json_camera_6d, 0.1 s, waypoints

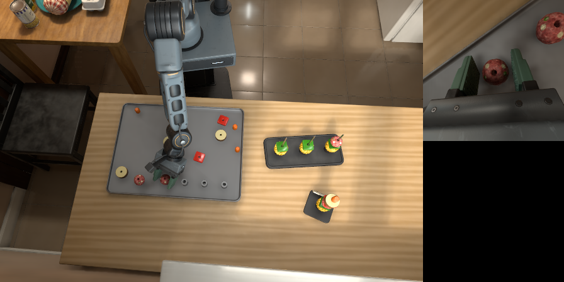R -165 136 1016, -32 83 45, -87 -45 21, 49. Camera 1865, -4 -35 -94
{"arm": {"position": [-0.165, 0.136, 1.016], "rotation": [-0.378, 0.325, -0.867, -0.869, -0.449, 0.210], "gripper": 0.049}}

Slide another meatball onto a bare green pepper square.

{"arm": {"position": [-0.165, 0.136, 1.015], "rotation": [-0.372, 0.325, -0.869, -0.869, -0.452, 0.203], "gripper": 0.030}}
